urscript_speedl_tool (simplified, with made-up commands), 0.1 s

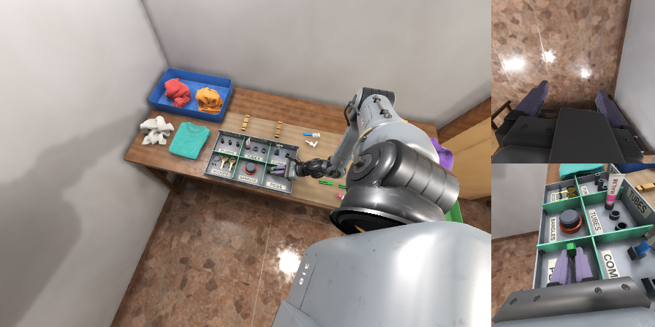R 144 866 369, -77 60 20, 25 0 97, 15. L -316 752 -343, 0 100 0, -87 0 49, 94. Base. Camera 931, 0 90 43, 100 0 0

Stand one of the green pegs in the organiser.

right: speedl(in_tool([0.000, 0.000, 0.000, 0.00, 0.00, 0.00]), a=5)
right: rq_move(175)
left: speedl(in_tool([0.000, 0.000, 0.000, 0.00, 0.00, 0.00]), a=5)
left: rq_move(0)
set_base([0.000, 0.000, 0.00])
